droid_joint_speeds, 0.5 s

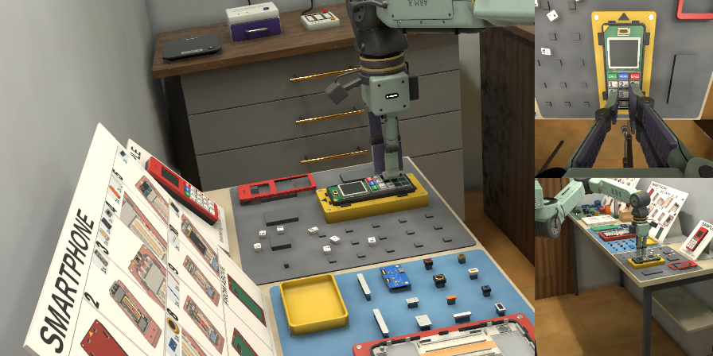R joints -52 110 87 119 71 83 -70, 636 -69 823, 1 1 -100, 7 -100 -1, 13. Torso joints 557. Base. Camera 801 934 1259, 2 -92 -39, -99 4 -14

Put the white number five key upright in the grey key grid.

[0.00, 0.00, 0.01, 0.01, 0.01, -0.01, 0.00, 0.91, 0.000, 0.000, 0.000, 0.000]
